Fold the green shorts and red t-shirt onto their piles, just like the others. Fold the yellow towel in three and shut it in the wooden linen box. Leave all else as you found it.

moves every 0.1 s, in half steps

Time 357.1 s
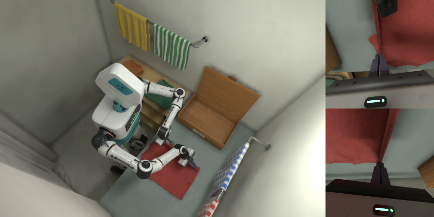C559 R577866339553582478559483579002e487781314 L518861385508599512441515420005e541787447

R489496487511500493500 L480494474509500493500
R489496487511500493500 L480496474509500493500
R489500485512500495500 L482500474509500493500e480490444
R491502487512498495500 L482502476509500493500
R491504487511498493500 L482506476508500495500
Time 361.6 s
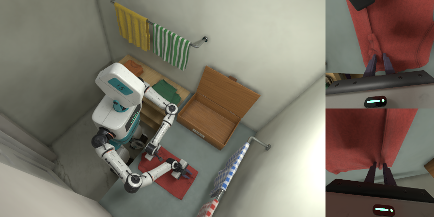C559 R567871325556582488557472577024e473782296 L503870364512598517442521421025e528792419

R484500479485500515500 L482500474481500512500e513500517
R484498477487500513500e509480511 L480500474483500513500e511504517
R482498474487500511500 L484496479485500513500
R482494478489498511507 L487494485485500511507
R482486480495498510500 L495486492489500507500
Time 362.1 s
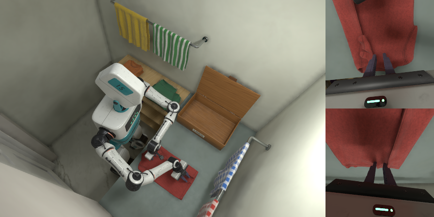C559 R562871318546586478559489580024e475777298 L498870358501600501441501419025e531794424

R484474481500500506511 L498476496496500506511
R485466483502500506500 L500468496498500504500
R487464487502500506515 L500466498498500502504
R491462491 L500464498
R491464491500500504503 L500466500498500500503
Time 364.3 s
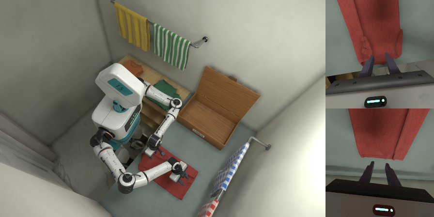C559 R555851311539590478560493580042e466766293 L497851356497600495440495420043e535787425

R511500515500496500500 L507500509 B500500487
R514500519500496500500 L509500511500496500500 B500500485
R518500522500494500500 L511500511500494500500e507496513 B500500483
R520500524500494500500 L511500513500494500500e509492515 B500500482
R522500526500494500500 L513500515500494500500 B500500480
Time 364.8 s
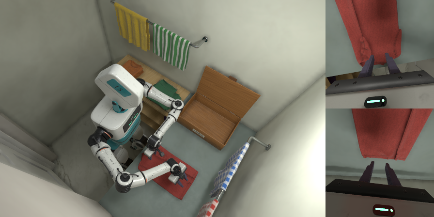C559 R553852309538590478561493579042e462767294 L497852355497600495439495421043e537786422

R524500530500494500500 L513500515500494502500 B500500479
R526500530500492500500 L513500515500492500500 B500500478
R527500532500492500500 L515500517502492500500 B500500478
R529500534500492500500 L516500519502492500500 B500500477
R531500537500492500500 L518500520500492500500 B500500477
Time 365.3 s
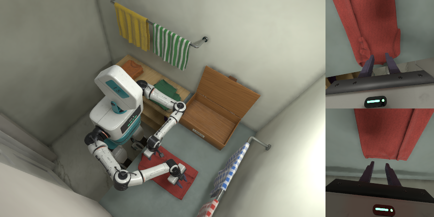C559 R551852307537590477563494578042e459768297 L496851354497600496438495422043e541786418

R531500537500492498500e528500524 L518500520500492500500 B500500477
R531500537500490498500 L516500519500492500500 B500500477
R533498537500490500500 L516500519500490500500 B500500477
R531500537500492500500 L518500520500492500500 B500500477
R531500537500492500500 L518500520500492500500 B500500478
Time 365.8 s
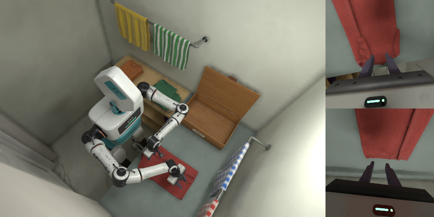C559 R551852306538590477563493577042e457769301 L495851353497600495437494422043e545786415

R531500537500492500500 L516502519500492500500 B500500479
R531500535500492500500 L516500519502492500500 B500500481
R529500534500492498500 L516500519502492500500 B500500482
R527500532500492498500 L517500517500492500500 B500500483
R526500530500492500500 L515500515500492500500 B500500485
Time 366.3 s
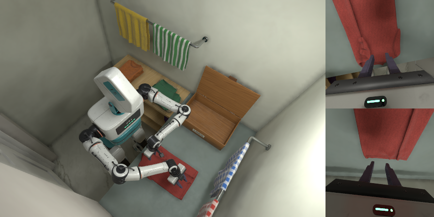C559 R552852307538590477563493578042e455772305 L496852354497600496438494422043e548787412

R524500528500494500500 L513500515500494500500 B500500487
R522500524498494500500 L511500515500494500500 B500500488
R518498522498494500500 L509500511500494500500 B500500490
R516500519500496500500 L509500509 B500500493
R515500515500496500500 L509500509500496500500 B500500495
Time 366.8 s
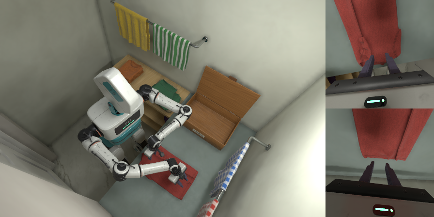C559 R553852309538590477561494579042e456773309 L496852355497600495439494421043e551787412

R511500513 L507500509 B500500497
R507500511500498498500
R505500508 L504500502500498500500
R504500504500498500500 L504500502
R504500504 L502500502
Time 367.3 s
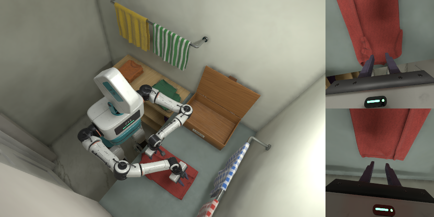C559 R554851311539589478560494580042e457774311 L497852355497600495440494420043e552787413

L500500502
hold
hold
R498502498 L498502496
R497504494 L495504492500500498500
R491508485 L487508485500500496500
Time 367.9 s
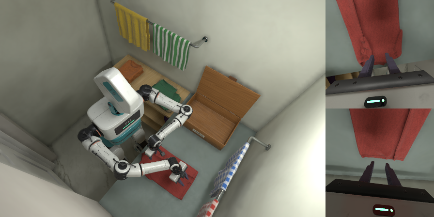C559 R554852311539590478560494580042e457774310 L497852355497600495440494420043e551787412

R488510481 L482510476500500494500
R484514475498500498500 L477514468501500492500
R481518468 L473518464501500492500
R479520466500498498500 L469520459501500492500
R477520464498498498500 L469520459501500492500
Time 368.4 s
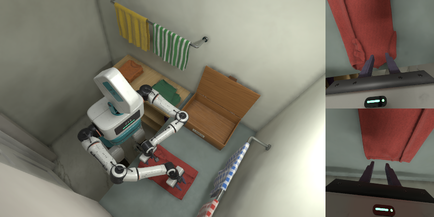C559 R550856303540589478560493580042e452775305 L490856346504600497440500420043e543788399

R477518464498500498500 L469518459501500490500
R479518464 L469518459501500490500
R479518466500500498500 L469518459501500492500
R479520466498500498500 L471518462501500492500
R482516472 L477516466501500492500
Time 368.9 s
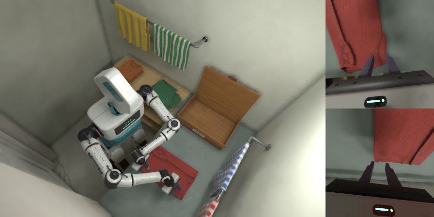C559 R544861293542588476559493580042e445777299 L482861335513599499440507420043e529790386

R486512479 L480512472498500494500
R491508485500500498500 L487508483498500496500
R495504492 L493504489
hold
hold
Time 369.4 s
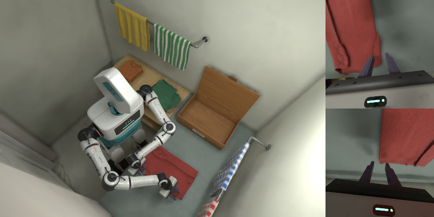C559 R541863290543587476559493580042e442778297 L479863330516599499441509420043e523790382

R500500500 L500500500
hold
R500502500
R500506500 L500504500e498494498
R502510500 L500512502
R502520498 L500522502
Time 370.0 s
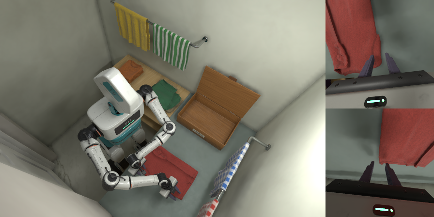C559 R541864290543587476559493580042e443779297 L479865330516599499441509420043e523790382

R500530498 L500530502
R502534498 L500532502500498500500
R502532500498498500500 L498532502
R500524500 L500522500
R500512500 L500514502
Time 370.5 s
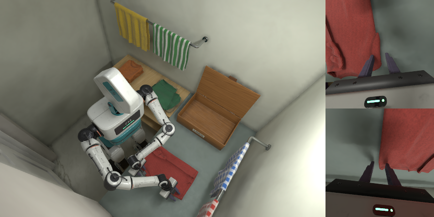C559 R542872289543587476559493581042e444784298 L479872331516599499441509419043e523794382

R500506500
L500502500
hold
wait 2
R502502500 L500502500
R502504498
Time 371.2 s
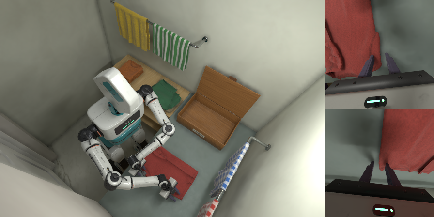C559 R542873289543587476559493581042e445784298 L479873331516599499441509419043e523795382

R500506500 L500504500
R500506498
R500508498 L498502500
R502506498 L498502500
R502506500 L500504500
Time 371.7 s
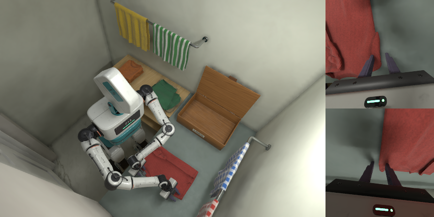C559 R542875289543587476559493581042e445785299 L479874331516599499441509419043e522795382

L500504500
R500506500 L500504500
R500506500500500500496 L500506502500500500497
R502506502 L500506502
R502506502502500500493 L502504502500500500493
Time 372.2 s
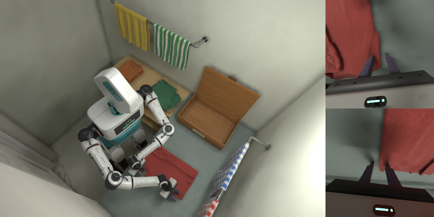C559 R542875289543587475559494581042e445786299 L478875331516599498441509419043e522796382

R504506504 L504502504
R505506506502500500496 L504502504502500500490
R505506508 L504502502
R505506508500500500496 L502502502500500500496
R505508508 L504504504
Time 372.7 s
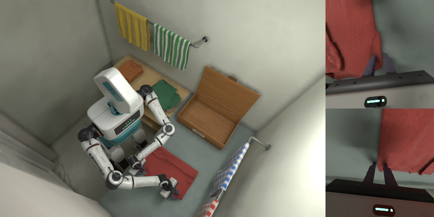C559 R543875290542587475559494580028e446786300 L479876332517599499441509420029e523796382

R503508506502498498497 L504504504500500500496
R503508506 L504504504
R504508504502500500495 L502506504500500500496
R503510506 L504506504
R503510506500500502497 L502506504500500502496
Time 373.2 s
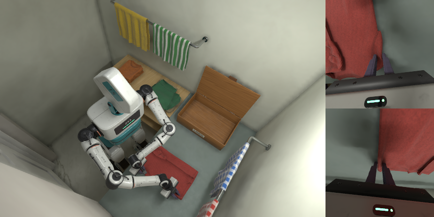C559 R544875290543587476559493580019e446786300 L480876333517599499441509419021e524796383

R503510506 L504506504
R502510504500500500497 L502506504500500500497
R503510506 L504506504
R502510504502500500493 L504506504500500500493
R502510504502500502493 L502506504502500502493
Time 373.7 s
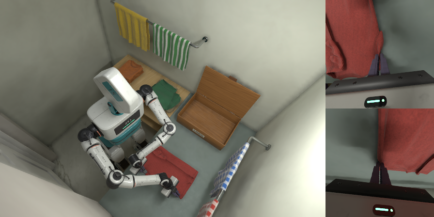C559 R545875292543587476559493581003e447786301 L480875334517599499442509419006e525796384

hold
L500506500
hold
hold
hold
hold
hold
hold
hold
hold
hold
hold
L500504500
hold
L500506500
hold
hold
hold
hold
hold
hold
hold
hold
L500508500
L500506500
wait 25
R498510500 L500504500498502500500
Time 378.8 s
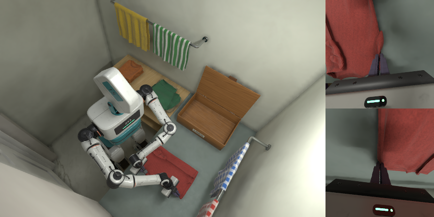C559 R545875292543587476559493581003e447786301 L480875334516599499442509419005e525796384

R500506500 L502500500
R500500502498500502500 L504494502498500502500
R502494504496500502500 L504488504496500504500
R505486506496500502500 L504480504494500505500
R507480509496500504495 L507476507492500505500
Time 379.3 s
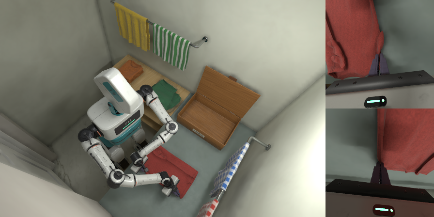C559 R545874293542587474559496581003e448785302 L481873335514599495441504419005e529795386

R509480511494500503500 L509476511492500505500
R511482513494500503500 L509478513489500507500
R511486513494500502500 L511482515489500509500
R511488513492500501500 L513488517487500511500
R511490515492500501500 L515490517487502511500
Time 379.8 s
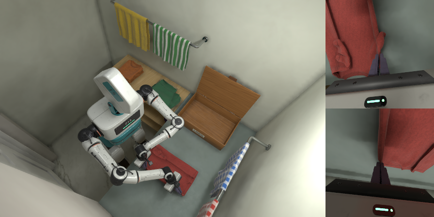C559 R547869296540586470559501581002e453782305 L484867338508599486441493420005e539794395

R513492515492500501500 L514492519489500509500
R511494515494500503500 L514494519489500509500
R511496515494500503500 L514496521487500509500
R513498517492500501500 L516496521487500509500
R513500517492500501500 L514498521487500511500
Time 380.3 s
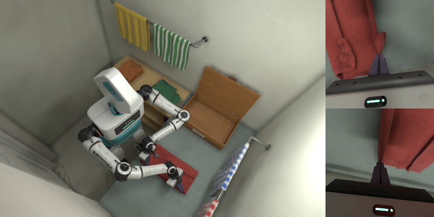C559 R551867301538585463559509580002e458781311 L488865344498596473442476422005e549796409

R513504517494500502500 L514504519487500511500e527506558
R512508519494500502500 L516508519489500509500
R513510517494500502500 L516510519489500509500
R513510515494500502500 L514512519489500509500
R511512517494498502500 L513514517489500507500
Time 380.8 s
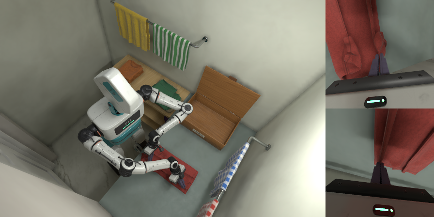C559 R555869305537583458559514580002e462784317 L492867350489592462445462425005e555799426

R511514515 L511514515489500507500
R509514511496500502500 L509514515491500507500
R507510509 L509512511494500505500
R503508506498500500500 L505508506496500504500
R502506504 L504506504
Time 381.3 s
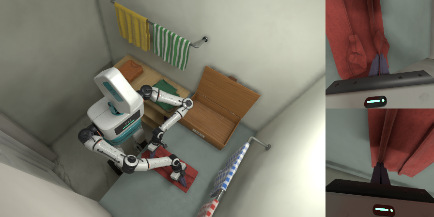C559 R557872308536582456558517580002e465787322 L495870353484588455447454429005e556802438

L502504502498500500500
L500500500
hold
hold
hold
R502498500 L504500502502500500500
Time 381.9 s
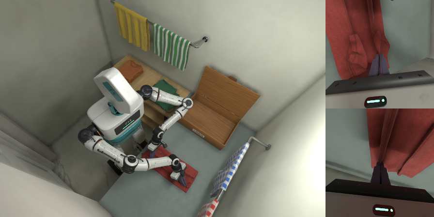C559 R557873309536582456558517580002e465787322 L495871353484587454447453429005e556802439

R502496500 L505500506504500498500
R502496500500500498500 L507500509
R500496500502502498500 L505502508504500498500
hold
R500500500500500500500
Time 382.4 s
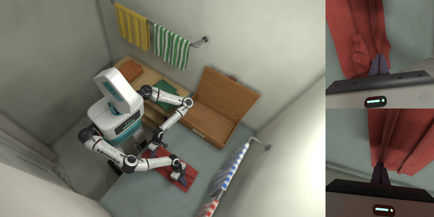C559 R557872309537582456559516579002e465786322 L496871355485589457447456428005e557801439

hold
hold
R500500500500500500522 L500500500500500500519
hold
hold
hold
